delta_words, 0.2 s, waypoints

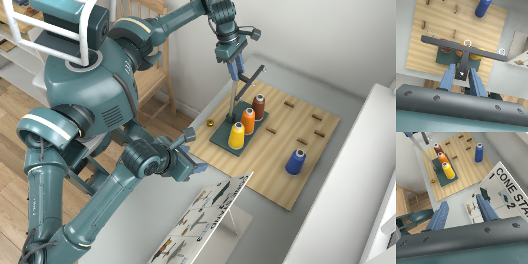R -15 705 424, 49 75 45, 66 1 -75, 60. L 124 728 760, 28 94 -19, -55 0 -84, 30. Base. Camera 1770, -1 81 58, 100 1 0

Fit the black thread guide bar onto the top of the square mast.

L right 0 tipaway 0 open 12
